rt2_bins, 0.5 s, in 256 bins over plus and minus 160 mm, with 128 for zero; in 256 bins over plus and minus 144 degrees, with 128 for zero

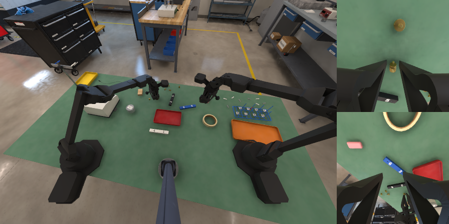R 368 -204 994, 26 23 -94, -82 57 -9, 36. L 497 85 865, 11 -20 -97, 98 21 7, 22. Head 0 55. Camera -88 0 1508, 57 0 -82, 0 -100 0

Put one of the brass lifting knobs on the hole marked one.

0 128 128 128 128 128 128 116 127 127 128 128 128 128 234 128 128
